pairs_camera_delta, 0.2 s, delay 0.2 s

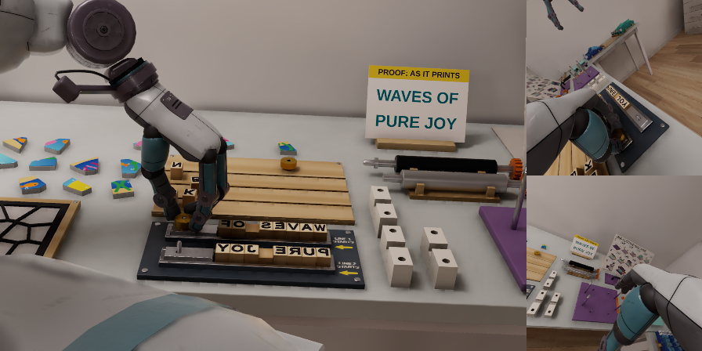R 375 -105 676, -5 89 44, 37 -40 84, 119, tips 21 -14 152, 30 130 154, 6 130 155. L -104 47 925, -4 89 46, -98 -13 17, 9, tips 19 -41 152, 35 -77 156, 8 -62 151. Camera 502, 5 -89 -45

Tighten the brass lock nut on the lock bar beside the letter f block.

R: position x=+0 y=+0 z=-1 rotation rx=+0.1 ry=+0.0 rz=+0.0 thumb thumb_x=+0 thumb_y=+0 thumb_z=+0 | L: position x=+1 y=-1 z=-1 grip=-9 thumb thumb_x=+5 thumb_y=-27 thumb_z=-10 index index_x=-4 index_y=+20 index_z=-7 middle middle_x=+0 middle_y=+5 middle_z=-3
